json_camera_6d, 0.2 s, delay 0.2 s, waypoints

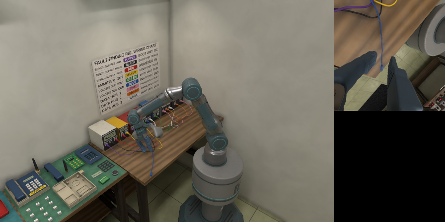R -105 246 1487, 37 85 38, 89 -19 -42, 32. Base. Camera 1087, -1 -86 -51
{"arm": {"position": [-0.105, 0.246, 1.487], "rotation": [0.283, -0.490, 0.825, 0.887, -0.194, -0.419], "gripper": 0.032}, "base": [0.000, 0.000, 0.000]}

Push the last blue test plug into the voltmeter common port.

{"arm": {"position": [-0.098, 0.297, 1.451], "rotation": [0.113, -0.503, 0.857, 0.910, -0.294, -0.293], "gripper": 0.032}, "base": [0.000, -0.001, 0.000]}
